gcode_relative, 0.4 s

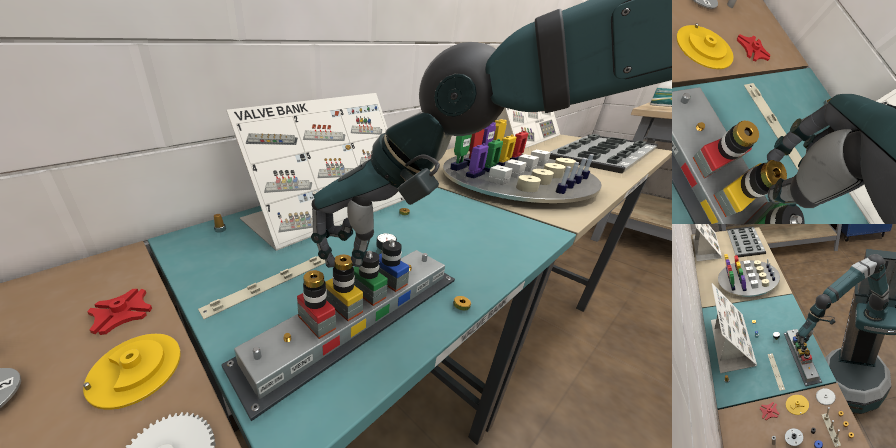R 523 -392 123, 0 0 -100, 75 -66 0, 5, tips 5 33 125, 23 62 126, 6 45 70. Base. Camera 600 -55 360, -17 -86 -47, -98 21 -2

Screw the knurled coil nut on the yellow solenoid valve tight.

G91 G1 X0.0 Y0.0 Z0.0 A0.0 B0.0 C0.0 S0.5
M100 (thumb) 4.7 -0.2 -0.9
M100 (index) -3.1 0.7 -0.1
